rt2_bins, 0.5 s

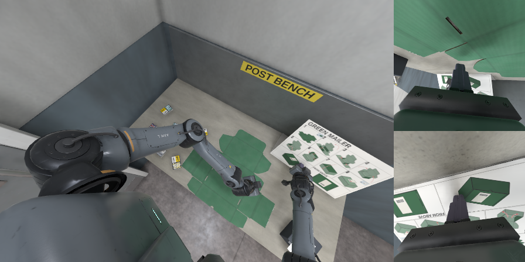R 751 -269 62, 81 4 -58, -5 100 0, 0. L 481 -170 52, 60 -38 -70, 54 84 0, 0. Base. Camera 199 44 868, 26 30 -92, 76 -65 0

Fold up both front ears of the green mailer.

0 128 128 128 128 128 128 241 128 128 128 128 128 128 255 128 128 128
